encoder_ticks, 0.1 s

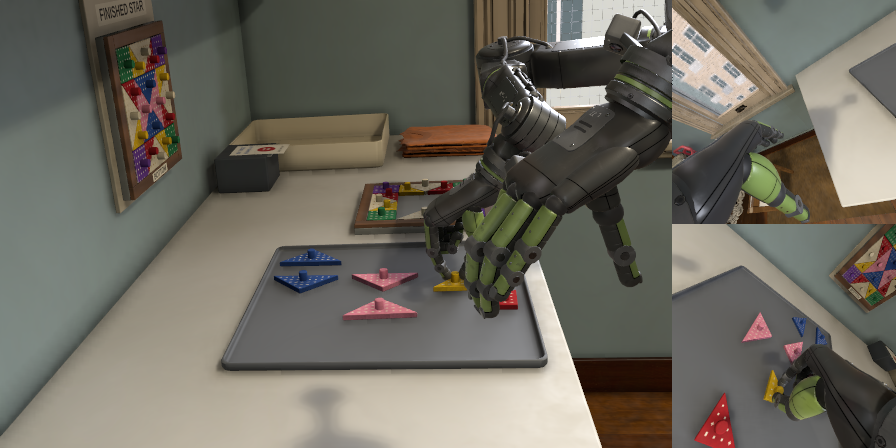R joints 83 38 -95 120 45 -92 101, 464 -133 790, 0 0 -100, 95 -32 0, 1, tips 15 34 124, 16 57 125, 6 43 72, -10 40 63, -21 39 58. L joints 69 59 -38 109 65 -96 35, 498 317 971, 0 0 -100, -100 0 0, 96, tips 15 12 123, 21 -106 124, 4 -106 125, -13 -107 122, -28 -104 102. Torso joints 287. Base. Camera 709 846 1223, -8 -94 -33, -99 11 -8
2998,2485,971,3413,2556,996,3201,1,15,34,124,16,57,125,6,43,72,-10,40,63,-21,39,58,2835,2720,1615,3283,2787,952,2450,96,15,12,123,21,-106,124,4,-106,125,-13,-107,122,-28,-104,102,287,0,0,2048

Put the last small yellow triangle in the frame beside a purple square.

3012,2494,985,3422,2575,992,3184,0,16,42,122,17,50,123,6,43,69,-10,40,60,-20,39,56,2835,2720,1615,3283,2787,951,2450,96,15,12,123,21,-106,124,4,-106,125,-13,-107,122,-28,-104,102,287,0,0,2048
